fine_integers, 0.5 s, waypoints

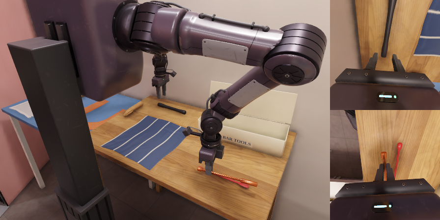R 218 -313 60, 1 0 -100, 97 22 1, 7. L 595 211 82, 0 0 -100, -100 -7 0, 42. Base. Camera -359 -605 659, 67 56 -48, 62 -78 -5
21767,-31295,5966,19528,24552,66,724,59464,21142,8223,-22959,21376,-3,4217,0,0,0

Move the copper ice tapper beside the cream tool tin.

22171,-30869,6055,19493,24546,-47,43,59765,21673,7822,-23004,21381,37,4217,-9,-28,10
